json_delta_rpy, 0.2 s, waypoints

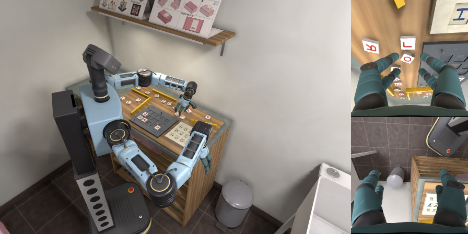R 393 -345 162, 0 0 -100, -50 86 0, 112, tips 19 -66 131, 19 66 131, -19 66 131, -19 -66 131. L 569 152 77, -14 27 -95, -91 -40 2, 40, tips 19 28 131, 19 -28 131, -19 -27 131, -19 28 131. Base. Camera -15 -844 967, 37 68 -64, 90 -44 5

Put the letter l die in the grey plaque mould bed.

{"right": {"position": {"x": -0.2, "y": 0.6, "z": 0.3}, "thumb": {"thumb_x": 0.0, "thumb_y": 0.1, "thumb_z": 0.1}, "index": {"index_x": 0.0, "index_y": -0.3, "index_z": 0.1}, "middle": {"middle_x": 0.0, "middle_y": -0.3, "middle_z": 0.1}, "ring": {"ring_x": 0.0, "ring_y": 0.2, "ring_z": 0.1}}, "left": {"position": {"x": 5.0, "y": 0.1, "z": -3.4}, "rotation": {"roll": 0.1, "pitch": -0.9, "yaw": -0.1}, "thumb": {"thumb_x": 0.3, "thumb_y": 0.1, "thumb_z": 0.3}, "index": {"index_x": 0.0, "index_y": 0.1, "index_z": 0.1}, "ring": {"ring_x": 0.0, "ring_y": -0.1, "ring_z": -0.3}}, "base": {"forward": -0.1, "left": -0.1, "turn_left": 0.0}}
